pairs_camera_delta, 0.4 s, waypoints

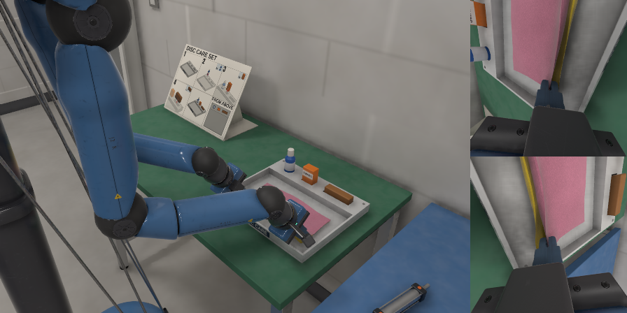R 178 206 1047, 46 46 76, 58 -80 13, 3. L 25 117 1192, 46 46 76, -59 80 -12, 3. Base. Camera 766, -1 -85 -53

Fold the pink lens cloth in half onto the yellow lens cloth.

R: position x=+0 y=-1 z=+0 rotation rx=+0.5 ry=+0.0 rz=+0.0 grip=+13 | L: position x=+0 y=+0 z=+0 grip=+12 | base forward=+0 left=+0 turn_left=+0.0
